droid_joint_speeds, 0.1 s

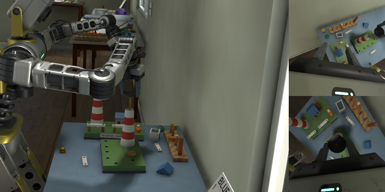R joints 84 16 -70 93 -98 93 12, 453 22 252, 11 24 -97, 89 -45 -1, 54. L joints 103 80 -85 114 -80 67 0, 458 294 321, 50 -36 -79, -58 -82 0, 60. Torso joints 394. Base. Camera 347 -1670 728, 9 96 -28, 100 -8 6

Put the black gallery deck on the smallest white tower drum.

[-0.19, 0.04, -0.14, 0.06, -0.18, -0.18, 0.00, 0.60, 0.00, 0.00, 0.00, 0.00, 0.00, 0.00, 0.00, 0.46, 0.000, 0.000, 0.000, 0.00]
